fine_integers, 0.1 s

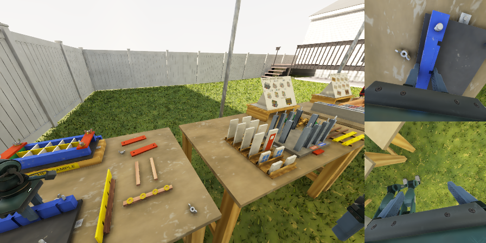R 299 -366 217, 0 0 -100, -2 -100 0, 110. L 290 582 56, 0 0 -100, -87 -50 0, 30. Base. Head 9 26. Camera 120 14 549, 89 14 -44, 15 -99 0
29882,-36619,21668,-31369,258,-59,11000,29029,58167,5577,27195,-15705,-75,3040,0,0,0,1524,4595

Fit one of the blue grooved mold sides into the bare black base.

29872,-36593,21691,-31372,259,-56,11000,28995,58196,5407,27165,-15699,5,3770,-19,10,2,1524,4595
